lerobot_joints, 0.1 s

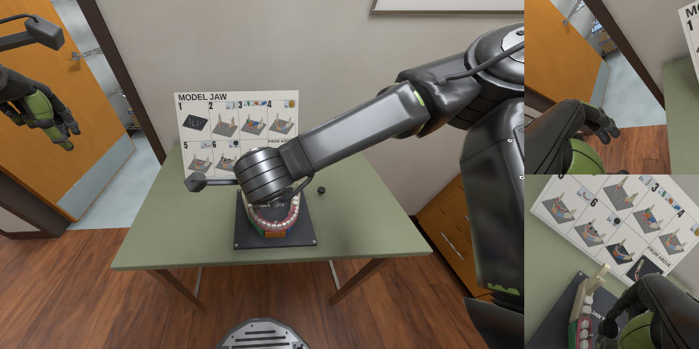R joints 119 15 -107 125 -108 81 -67, 387 0 989, 2 -2 -100, 100 -1 2, 10, tips 15 30 125, 15 65 126, 7 45 62, -10 43 56, -22 42 51. L joints 131 70 -96 112 79 -101 66, 434 371 1156, 1 1 -100, -86 -50 -2, 40, tips 15 -19 125, 24 -74 126, 6 -74 125, -10 -40 66, -22 -39 59. Torso joints 383. Base. Head -3 44. Camera 104 -1 1355, 72 -3 -70, -5 -100 0
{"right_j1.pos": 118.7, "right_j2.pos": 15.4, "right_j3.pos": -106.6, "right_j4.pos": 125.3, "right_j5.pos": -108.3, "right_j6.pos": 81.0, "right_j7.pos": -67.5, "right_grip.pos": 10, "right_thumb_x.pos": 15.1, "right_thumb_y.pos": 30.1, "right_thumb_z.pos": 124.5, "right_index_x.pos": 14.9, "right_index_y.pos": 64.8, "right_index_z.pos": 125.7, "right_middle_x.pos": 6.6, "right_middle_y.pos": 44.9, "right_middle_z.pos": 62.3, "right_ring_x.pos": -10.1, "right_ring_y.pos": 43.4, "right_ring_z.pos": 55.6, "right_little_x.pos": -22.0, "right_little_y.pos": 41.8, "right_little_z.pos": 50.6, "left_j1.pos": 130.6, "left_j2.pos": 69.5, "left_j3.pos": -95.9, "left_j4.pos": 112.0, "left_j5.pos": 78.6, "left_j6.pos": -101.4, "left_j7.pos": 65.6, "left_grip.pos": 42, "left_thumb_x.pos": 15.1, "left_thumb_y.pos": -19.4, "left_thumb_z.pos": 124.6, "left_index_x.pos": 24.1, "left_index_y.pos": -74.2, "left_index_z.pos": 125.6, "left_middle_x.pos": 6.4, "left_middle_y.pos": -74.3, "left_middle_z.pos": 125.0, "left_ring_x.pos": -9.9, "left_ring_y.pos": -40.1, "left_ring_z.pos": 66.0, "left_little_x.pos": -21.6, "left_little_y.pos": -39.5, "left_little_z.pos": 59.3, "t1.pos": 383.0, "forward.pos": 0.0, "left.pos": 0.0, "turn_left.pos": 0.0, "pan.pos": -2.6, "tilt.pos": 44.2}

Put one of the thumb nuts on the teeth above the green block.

{"right_j1.pos": 118.2, "right_j2.pos": 15.1, "right_j3.pos": -107.5, "right_j4.pos": 125.5, "right_j5.pos": -109.3, "right_j6.pos": 80.5, "right_j7.pos": -66.6, "right_grip.pos": 0, "right_thumb_x.pos": 16.1, "right_thumb_y.pos": 45.2, "right_thumb_z.pos": 120.4, "right_index_x.pos": 17.2, "right_index_y.pos": 50.4, "right_index_z.pos": 121.4, "right_middle_x.pos": 6.6, "right_middle_y.pos": 44.4, "right_middle_z.pos": 63.0, "right_ring_x.pos": -10.3, "right_ring_y.pos": 43.6, "right_ring_z.pos": 55.4, "right_little_x.pos": -21.6, "right_little_y.pos": 41.8, "right_little_z.pos": 50.6, "left_j1.pos": 130.7, "left_j2.pos": 69.6, "left_j3.pos": -95.8, "left_j4.pos": 112.1, "left_j5.pos": 78.7, "left_j6.pos": -101.5, "left_j7.pos": 65.5, "left_grip.pos": 42, "left_thumb_x.pos": 15.3, "left_thumb_y.pos": -19.2, "left_thumb_z.pos": 124.6, "left_index_x.pos": 24.0, "left_index_y.pos": -74.6, "left_index_z.pos": 125.5, "left_middle_x.pos": 6.3, "left_middle_y.pos": -75.0, "left_middle_z.pos": 125.8, "left_ring_x.pos": -9.9, "left_ring_y.pos": -40.5, "left_ring_z.pos": 65.8, "left_little_x.pos": -21.6, "left_little_y.pos": -39.6, "left_little_z.pos": 59.1, "t1.pos": 382.4, "forward.pos": 0.0, "left.pos": 0.0, "turn_left.pos": 0.0, "pan.pos": -2.6, "tilt.pos": 44.2}
